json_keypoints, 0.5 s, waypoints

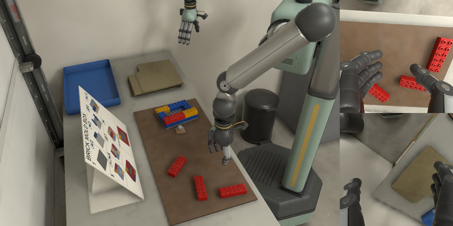R 559 23 233, 0 0 -100, 0 100 0, 126, tips 0 -75 145, 23 74 147, 0 74 147, -23 74 147. L 125 594 93, 1 -1 -100, -73 68 -2, 50, tips 0 34 145, 23 -33 147, 0 -33 146, -23 -33 147. Base. Camera -160 1326 938, 43 -64 -64, -85 -52 -6
{"right": {"points": [559.2, 23.3, 353.3, 559.0, -50.0, 233.4, 559.0, 96.1, 233.2], "thumb": [0.0, -75.3, 145.1], "index": [23.0, 73.6, 146.7], "middle": [0.0, 73.6, 146.7], "ring": [-23.0, 73.6, 146.7]}, "left": {"points": [123.6, 595.3, 212.7, 99.3, 617.5, 92.1, 150.1, 569.8, 93.2], "thumb": [0.0, 34.3, 144.6], "index": [23.0, -33.0, 146.7], "middle": [0.0, -33.1, 146.5], "ring": [-23.0, -33.1, 146.8]}, "base": [0.0, 0.0, 0.000]}

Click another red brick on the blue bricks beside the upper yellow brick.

{"right": {"points": [559.3, 23.3, 353.1, 559.2, -49.9, 233.2, 559.2, 96.2, 233.0]}, "left": {"points": [47.8, 663.6, 199.5, 22.9, 688.6, 79.6, 70.9, 637.6, 79.5], "thumb": [0.0, 34.9, 144.5], "index": [23.0, -33.6, 146.4], "middle": [0.0, -33.2, 146.4], "ring": [-23.0, -33.4, 146.6]}, "base": [0.0, -0.1, 0.000]}
